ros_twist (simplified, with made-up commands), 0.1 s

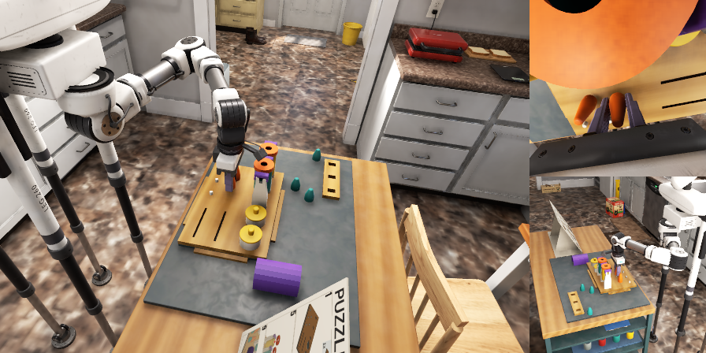R 579 27 63, 0 0 -100, 0 -100 0, 27. Base. Camera 748 -619 672, -9 75 -66, 98 17 7

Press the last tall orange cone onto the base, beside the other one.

twist: {linear: {x: 0.000, y: 0.000, z: 0.000}, angular: {x: 0.00, y: 0.00, z: 0.00}}
gripper: {position: 0.000}
cmd_vel: {linear: {x: 0.000, y: 0.000}, angular: {z: 0.00}}
